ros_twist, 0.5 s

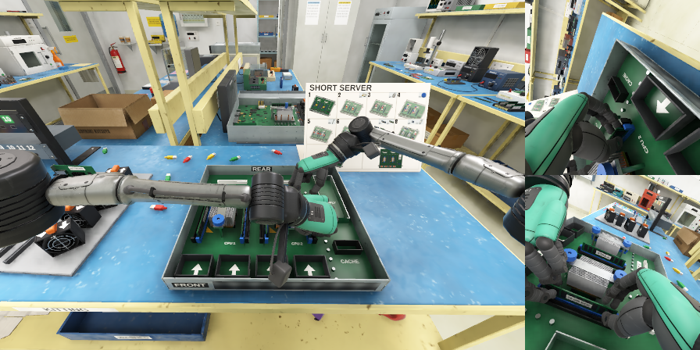R 552 -113 48, -28 17 -94, 6 98 16, 9, tips 16 35 124, 26 59 126, 8 60 125, -10 41 61, -22 39 55. L 446 -110 44, 48 0 -88, 1 100 1, 9, tips 15 -35 124, 24 -59 125, 8 -60 125, -10 -40 60, -21 -39 54. Base. Camera 160 0 430, 79 0 -62, 0 -100 0

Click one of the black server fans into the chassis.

right_twist: {linear: {x: 0.004, y: 0.034, z: 0.118}, angular: {x: -0.07, y: -0.10, z: 0.08}}
right_gripper: {position: 0.009}
right_thumb: {thumb_x: 0.000, thumb_y: 0.000, thumb_z: 0.000}
right_index: {index_x: 0.000, index_y: 0.000, index_z: 0.000}
right_middle: {middle_x: -0.002, middle_y: 0.000, middle_z: 0.000}
right_ring: {ring_x: 0.000, ring_y: 0.000, ring_z: 0.004}
right_little: {little_x: 0.001, little_y: 0.000, little_z: 0.006}
left_twist: {linear: {x: 0.002, y: 0.046, z: 0.120}, angular: {x: 0.00, y: 0.06, z: 0.09}}
left_gripper: {position: 0.010}
left_thumb: {thumb_x: 0.000, thumb_y: 0.002, thumb_z: 0.000}
left_index: {index_x: 0.000, index_y: 0.000, index_z: 0.000}
left_middle: {middle_x: 0.000, middle_y: 0.000, middle_z: 0.000}
left_ring: {ring_x: 0.000, ring_y: 0.000, ring_z: 0.005}
left_little: {little_x: -0.001, little_y: -0.001, little_z: 0.005}
cmd_vel: {linear: {x: 0.000, y: 0.000}, angular: {z: 0.000}}
